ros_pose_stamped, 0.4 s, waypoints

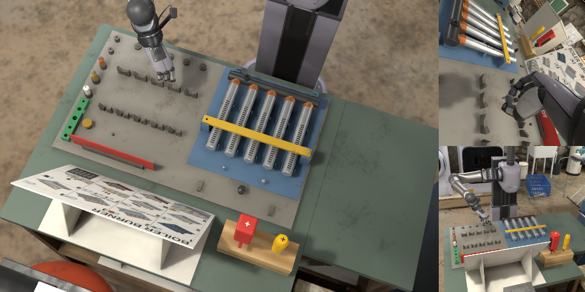R 419 -283 107, -2 2 -100, 71 71 0, 0, tips 15 31 91, 16 47 92, 5 38 54, -8 36 48. Base. Camera 1071 61 1344, -37 -11 -92, -33 94 3
pose: {position: {x: 0.4185, y: -0.2828, z: 0.1071}, orientation: {x: -0.384, y: -0.923, z: -0.006, w: 0.011}}
gripper: {position: 0.0000}
thumb: {thumb_x: 0.0150, thumb_y: 0.0307, thumb_z: 0.0905}
index: {index_x: 0.0156, index_y: 0.0473, index_z: 0.0919}
middle: {middle_x: 0.0053, middle_y: 0.0378, middle_z: 0.0537}
ring: {ring_x: -0.0084, ring_y: 0.0360, ring_z: 0.0476}
base: {forward: 0.0000, left: 0.0000, turn_left: 0.000}

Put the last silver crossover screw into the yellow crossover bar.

pose: {position: {x: 0.4622, y: -0.1964, z: 0.1056}, orientation: {x: -0.384, y: -0.923, z: -0.012, w: 0.013}}
gripper: {position: 0.0002}
thumb: {thumb_x: 0.0154, thumb_y: 0.0361, thumb_z: 0.0875}
index: {index_x: 0.0166, index_y: 0.0413, index_z: 0.0879}
middle: {middle_x: 0.0053, middle_y: 0.0376, middle_z: 0.0529}
ring: {ring_x: -0.0084, ring_y: 0.0360, ring_z: 0.0471}
